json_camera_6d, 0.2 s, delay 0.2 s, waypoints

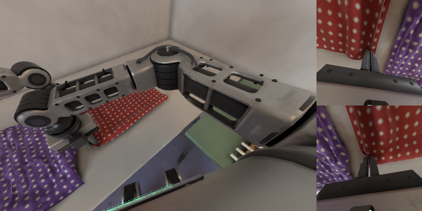R -238 135 391, 2 61 79, 76 -52 38, 7. L -341 44 463, 2 60 80, -76 52 -38, 2. Base. Head -17 52. Camera 1213, 0 -62 -78
{"right": {"position": [-0.238, 0.135, 0.391], "rotation": [-0.647, -0.597, 0.475, 0.762, -0.523, 0.382], "gripper": 0.007}, "left": {"position": [-0.341, 0.044, 0.463], "rotation": [0.647, 0.599, -0.471, -0.762, 0.525, -0.380], "gripper": 0.002}, "base": [0.000, 0.000, 0.000], "head": [-0.301, 0.900]}

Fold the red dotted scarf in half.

{"right": {"position": [-0.229, 0.103, 0.364], "rotation": [-0.646, -0.609, 0.460, 0.763, -0.509, 0.398], "gripper": 0.002}, "left": {"position": [-0.332, 0.012, 0.436], "rotation": [0.647, 0.611, -0.455, -0.762, 0.512, -0.397], "gripper": 0.002}, "base": [0.000, 0.000, 0.000], "head": [-0.295, 0.897]}
